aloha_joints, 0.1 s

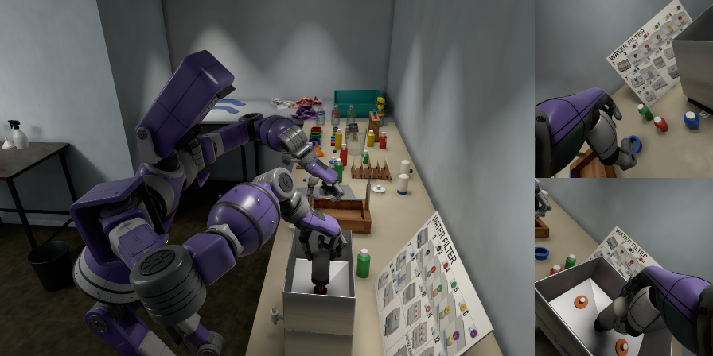R joints 128 53 -86 121 73 -76 56, 494 -129 277, 0 0 -100, 97 25 1, 34, tips 15 23 124, 23 72 125, 6 72 125, -10 43 56. L joints 119 65 -85 123 68 -73 52, 496 201 234, 0 1 -100, -99 17 0, 23, tips 17 -20 106, 17 -73 108, 6 -44 74, -10 -40 66. Torso joints 436. Base. Camera 507 -847 818, -16 89 -43, 99 16 -4
[2.079, 1.127, -1.476, 2.145, 1.183, -1.268, 0.900, 0.24, 0.017, -0.020, 0.106, 0.017, -0.073, 0.108, 0.006, -0.044, 0.074, -0.010, -0.040, 0.066, 2.228, 0.933, -1.509, 2.118, 1.272, -1.320, 0.980, 0.36, 0.015, 0.023, 0.124, 0.023, 0.072, 0.125, 0.006, 0.072, 0.125, -0.010, 0.043, 0.056, 0.436, 0.000, 0.000, 0.000]

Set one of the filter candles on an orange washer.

[2.079, 1.126, -1.476, 2.144, 1.183, -1.269, 0.900, 0.25, 0.017, -0.020, 0.106, 0.017, -0.074, 0.108, 0.006, -0.044, 0.073, -0.010, -0.040, 0.066, 2.223, 0.934, -1.511, 2.120, 1.266, -1.317, 0.982, 0.21, 0.016, 0.046, 0.117, 0.022, 0.059, 0.122, 0.006, 0.060, 0.122, -0.010, 0.043, 0.056, 0.436, 0.000, 0.000, 0.000]
